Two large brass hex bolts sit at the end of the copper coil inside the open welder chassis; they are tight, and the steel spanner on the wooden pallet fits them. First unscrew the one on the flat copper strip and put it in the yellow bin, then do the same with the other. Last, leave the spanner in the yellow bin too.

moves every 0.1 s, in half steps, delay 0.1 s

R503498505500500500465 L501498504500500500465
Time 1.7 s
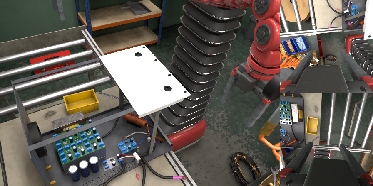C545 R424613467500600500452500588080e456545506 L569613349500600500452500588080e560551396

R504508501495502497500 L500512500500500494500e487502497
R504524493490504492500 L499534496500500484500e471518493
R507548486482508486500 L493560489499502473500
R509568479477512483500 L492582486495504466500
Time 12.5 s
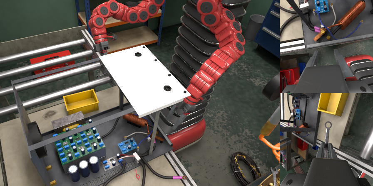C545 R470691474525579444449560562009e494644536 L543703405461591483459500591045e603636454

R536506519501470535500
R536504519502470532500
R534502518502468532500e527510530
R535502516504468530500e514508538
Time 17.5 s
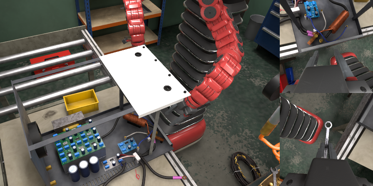C545 R511700489515598488437500422009e495629546 L541697407453587511472473592045e597631443

L482512534516532523500
R501498502 L482514542514532521500
L479514547508534523500
L481514555504534524500
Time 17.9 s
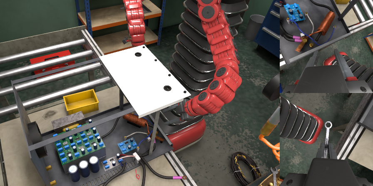C545 R511700489515598488437500422009e495629546 L537700412445577531494460591045e592634436

L481516563500536525500
L482514565496536524500
L481512575494536524500
L478510582490534523500
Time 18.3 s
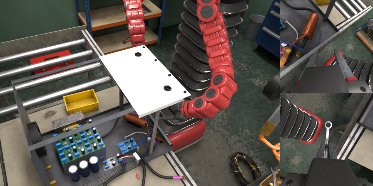C545 R511700489515598488437500422009e495629546 L533704422442568544520460589045e588637435

L477506593485534523500
L475504602483532521500
L473496610481532522500
L475490616480530520500
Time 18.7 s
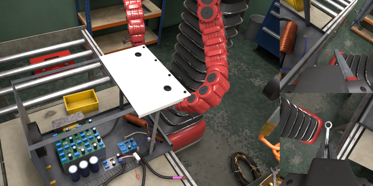C545 R511700489515598488437500422009e495629546 L529706438443564551544471585045e588643444

L474480621479526516500
L476474622479522514500
L478466622481516515500e529498600
L483460614486510516500
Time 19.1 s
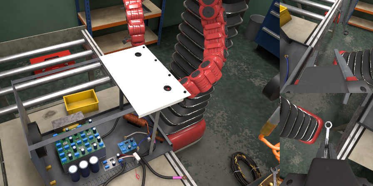C545 R511700489515598488437500422009e495629546 L525703459446566552560487579045e590646462

L486456603491502515500
L491460583495498514500
L493472553
hold
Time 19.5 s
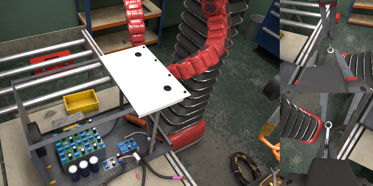C545 R511700489515598488437500422009e495629546 L522696477442566548564499577045e596644479

hold
hold
hold
hold
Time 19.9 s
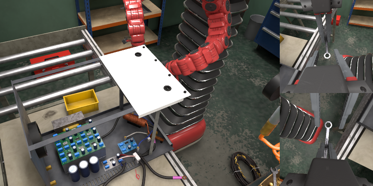C545 R511700489515598488437500422009e495629546 L521695480441564548563500578045e597643482

hold
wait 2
L502500499
hold
hold
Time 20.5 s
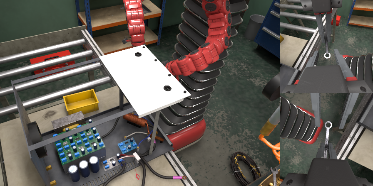C545 R511700489515598488437500422009e495629546 L521695480441564548563500578045e597643481

hold
L492506510500500500493
L484516519
L476526527
L472530528
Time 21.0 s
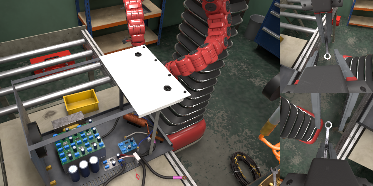C545 R511700489515598488437500422009e495629546 L520696481440564549563500578044e596644482

L472528526498500501496
L477526523
L482520519
L487514514
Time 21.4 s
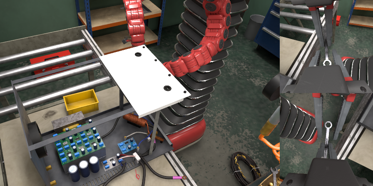C545 R511700489515598488437500422009e495629546 L515702486441564549563500577034e592647484

L494506508
L497502503
hold
hold
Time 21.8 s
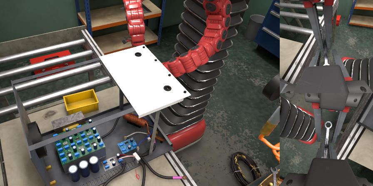C545 R511700489515598488437500422009e495629546 L513704488441564549563500577034e591648485

hold
hold
hold
L502498501500500500466
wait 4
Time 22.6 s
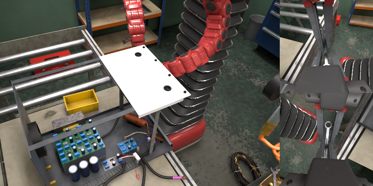C545 R511700489515598488437500422009e495629546 L513704487441564548563500577017e591648485

L501498502
hold
hold
R500498500500500500526
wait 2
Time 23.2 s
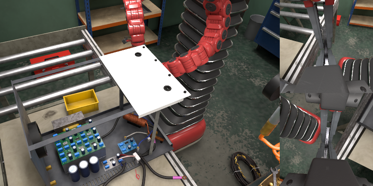C545 R511700489515598488437500422009e495629546 L513704487441564548563500578009e591648485

R502498501
hold
hold
hold
hold
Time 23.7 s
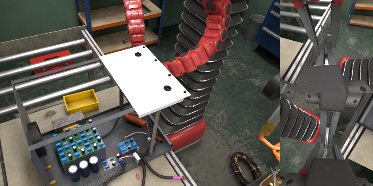C545 R511700489515598488437500422035e495629546 L513704487441564548563500577009e591648485

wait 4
R499472504 L502496499
R493446506498502501490 L502496493
R490436501498510501500 L509498473498494494500
R490446492498518501500e484474496 L515498448495490489500
R492472479498530501500e486476487 L524498419495484483500
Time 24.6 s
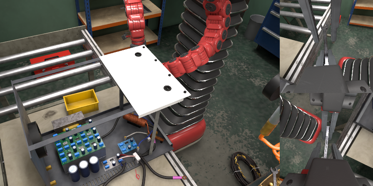C545 R510693489514598487435499424026e493626547 L513704486441565548563500578009e591648484

R496494470498538501500e495488481 L533498398495480481500
R499508463498542501500 L541498388497476482500
R500512463496544501500 L546498384498476484500
R499514463497544503500 L548498384500476485500
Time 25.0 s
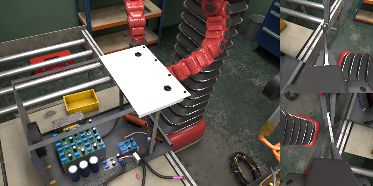C545 R508690484511598483421498439025e492623544 L518704469443572539553496585009e592645477

R495516464497544503500 L550498385501476487500
R495516464494546502500 L553500387499476490500
R495514464494546502500 L555500388500476492500
R497512464494544502500 L560502391500478494500
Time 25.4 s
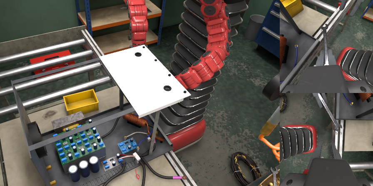C545 R507693477505598479407497463025e496627540 L527703448443576531540492591009e595643466

R497512464494544502500 L562502390499478496500
R497512466492544502500 L565506394499478498500
R495514466492544502500 L565506394498480499500
R495514466492544502500 L568506397496480499500
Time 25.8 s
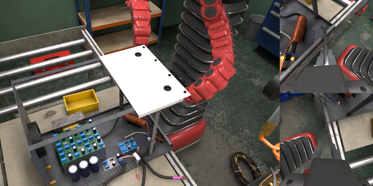C545 R506696471498597476401495490025e500630536 L537704428441578523527491596009e598641456

R493512467494544502500 L567504400494480500500
R496510468492544502500e527512470 L561502411494482502500
R496510468493546504500e527510470 L551500427495484503500
R496512470493546504500e530510471 L533498454495490503500
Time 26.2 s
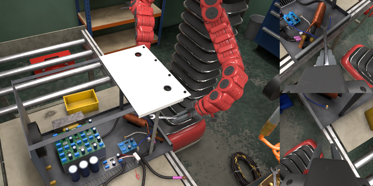C545 R505699463489596474402495520025e507634530 L550705408438577514514494599009e602638445

R495512472492544502500e534514470 L516500481496494501500
R495512474492544502500e535514470
R495512474492544502500
R496512476492544502500 L501496502
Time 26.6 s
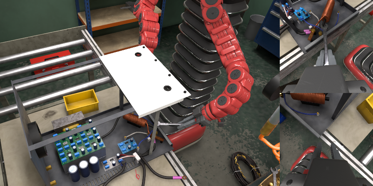C545 R504702458482595474410495544025e511635526 L553706404437577510510496599009e602638444

R495510474491544504500
R497508474491544504500
R499510473491544504500
R498510478491544504500
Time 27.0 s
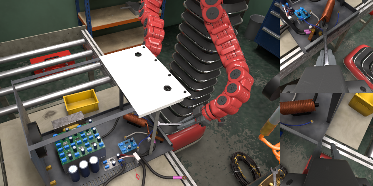C545 R504704453473593475426496567025e518637520 L553706404437577510510496599009e602638444

R498510478488542503500
R496514478490536503500
R491522482493526504500
R488532487497516503500
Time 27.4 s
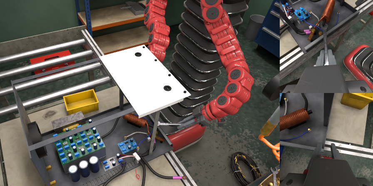C545 R503707449465591478445499584025e525638513 L553706404437577510510496599009e602638444

R485538490
R483536492
R486532495
R491520498
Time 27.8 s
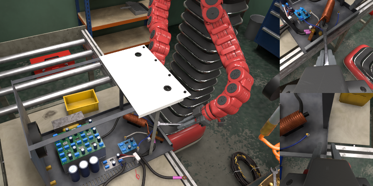C545 R500714446463591480452499588025e527638508 L553706404437577510510496599009e602638444

R496506499
hold
hold
hold
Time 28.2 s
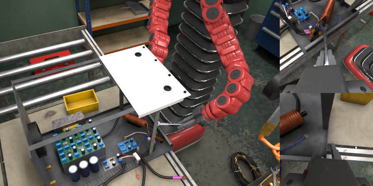C545 R499717446463591480451499587025e527639507 L553706404437577510510496599009e602638444

hold
hold
hold
L501496504
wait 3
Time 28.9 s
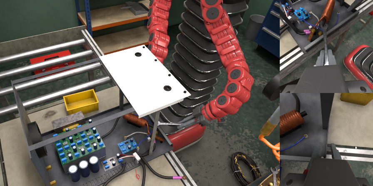C545 R499717446463591480451500587025e527639507 L553706404437577510510496599009e603638444

R499498502498500501474
hold
hold
hold
hold
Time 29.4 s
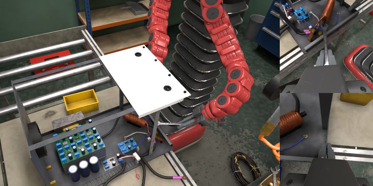C545 R499717446463590479451500587003e527639507 L553706404437577510510496599009e603638444

hold
R499496504 L497496505
R496496509 L496496509
R492496519 L492496517
R488496526 L490496525
R483496536 L484496535
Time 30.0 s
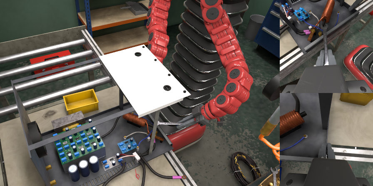C545 R498717446463590479451500587003e527640509 L552706405437577510510496599009e603638446

R480498542 L483498544
R475498548 L479496545
R474498550 L477496547
R474498550 L476496552
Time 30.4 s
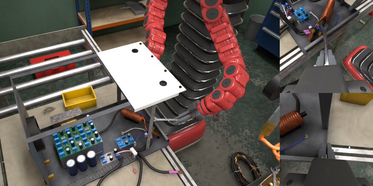C545 R495716453463590479451500587003e523642516 L549706411437577510510496599009e603639452

R475500548e467504540 L476498550
R476500544e470502535 L477496545
R480500541 L479498545
R481500536 L481498538
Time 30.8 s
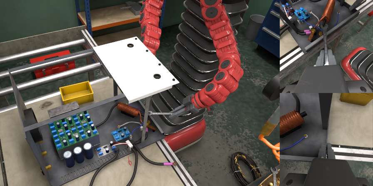C545 R491716461463590479451500587003e518643524 L544705419437577510510496599009e603641459

R483500531 L483496531
R489500521 L490496523
R492500517 L494498516
hold
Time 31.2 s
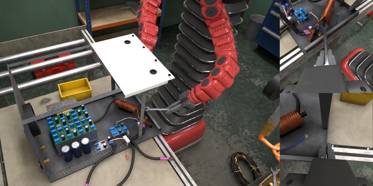C545 R487716467462590479451500587003e515643529 L541705425437577510510496599009e602642464

hold
hold
L501504502499492504500
L501510502498484507500
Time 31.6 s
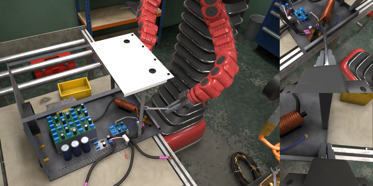C545 R487716467462590479451500587003e514643530 L541706426437577510510496599009e602642464

L501518502498474509500
L502522501496470509500e509514549
L501524498496468509500
L504526499496468509500
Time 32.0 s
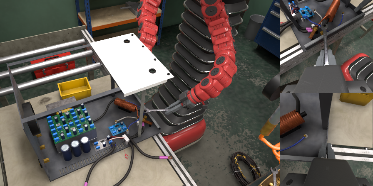C545 R487716467462590479451500587003e514643530 L541709426433574501498497600009e603644470

L502522499496468509500
L502518499496474509500
L497510497495482505500
L490504494
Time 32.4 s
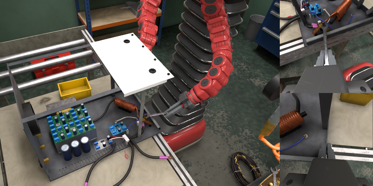C545 R487716467462590479451500587003e514643530 L541713425430570487480498598009e603647479

L486498493
L486498493
L486500495
L491500498
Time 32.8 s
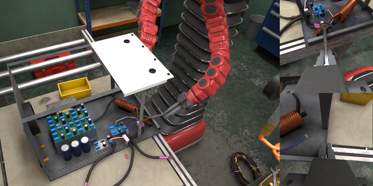C545 R487716467462590479451500587003e514643530 L539714424430569483476499597009e601648480

hold
hold
hold
L500498494500498500500
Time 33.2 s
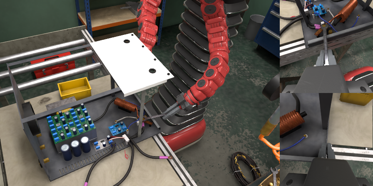C545 R487716467463590479451500587003e514643530 L538714423430569483475499597009e600649479

L503498487500496500500
L503498481500492500500
L504496476500490500500
L503496479
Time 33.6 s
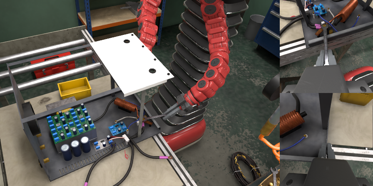C545 R487716467463590479451500587003e514643530 L538715422430569484476498597010e600649478

hold
hold
hold
hold
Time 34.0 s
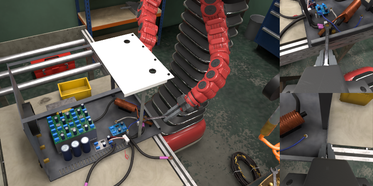C545 R487716467463590479451500587003e514643530 L539715420430570483474498597012e600649477

R504502499 L485498529499482502500e481510563
R511504493 L471498562499468502500e457514617
R517506487 L459498585499460502500e436512656
R523508484499500498500 L454498591499460502500e429502655
R498500501500500500500 L498498501500500500500
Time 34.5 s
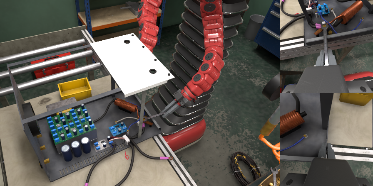C545 R487716468461590481452498588003e515643529 L537714426434570471460500592010e595650491

hold
R512498474491498496500 L516498465
hold
R496498499
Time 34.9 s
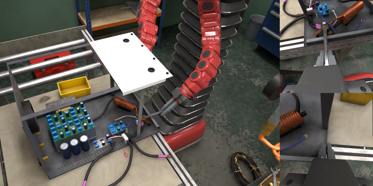C545 R487716468462590480452499588003e515643530 L536714427434570471461501592009e595650491

hold
R491498506
L499498504
hold
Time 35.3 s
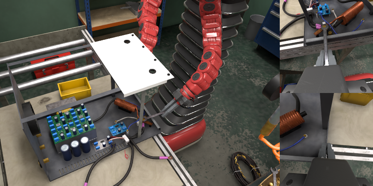C545 R487716467462590480452499588003e515643530 L536714426434569471460500592009e595650491

hold
L502500499
R496498499 L504500493500500500500
L508500481500504500500
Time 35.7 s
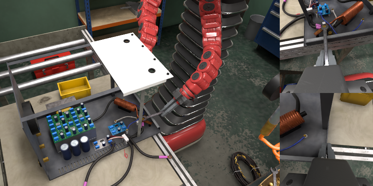C545 R487716468462590480452499588003e515643530 L536714427434570472461500592009e595650491

L511500470500508500500
L513500461500510500500
L511498462498506499500
hold
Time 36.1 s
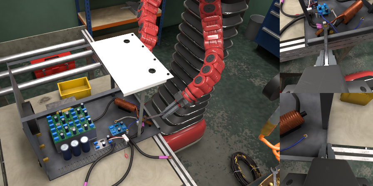C545 R487716468462590480452499588003e515643530 L537715423432569477467499594011e596650485

L503498487
hold
hold
R498500501 L486498524498482499500e477504556
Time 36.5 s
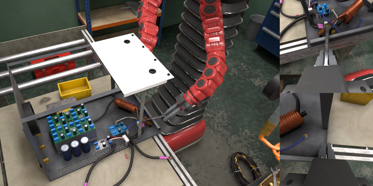C545 R487716467462590480452499588003e515643529 L538715421431569479470499595012e596650481

R507502494 L470498558498470499500e453504610
R513506488 L455498587498460501500e434502648
R518508483 L448498592499460502500e425494652
R501500498 L499498498500502500500e503500495
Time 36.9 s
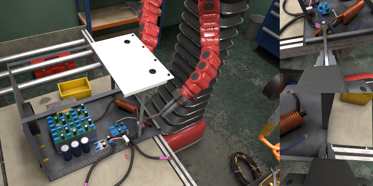C545 R487716467460590482453496588003e516643528 L536715427437570467456502590010e590651495

R503500489495498497500 L510500477500514500500
hold
R502500493 L505498486
R496500501502502501500 L499498496499500498500
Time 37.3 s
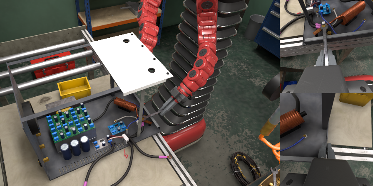C545 R487717468460590481452497588003e515643529 L535715428436570467456502590009e591651496

hold
R493500506 L497496503
hold
R497500503
